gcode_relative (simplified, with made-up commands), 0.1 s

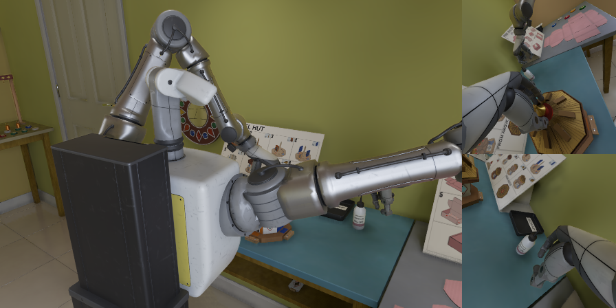R 576 -403 97, 0 0 -100, 82 58 0, 8, tips 17 33 122, 18 68 124, 7 47 80, -11 44 71. L 450 -61 158, -1 -1 -100, -36 93 0, 36, tips 14 -25 134, 26 -77 136, 7 -77 136, -11 -43 71. Base. Camera -508 -496 650, 81 48 -33, 50 -86 -3

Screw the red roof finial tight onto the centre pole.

T1 G91 G1 X0.4 Y0.4 Z-0.1 A0.0 B0.0 C0.0 S8.2
T2 G91 G1 X0.4 Y0.5 Z-0.2 A0.0 B0.0 C0.0 S36.7
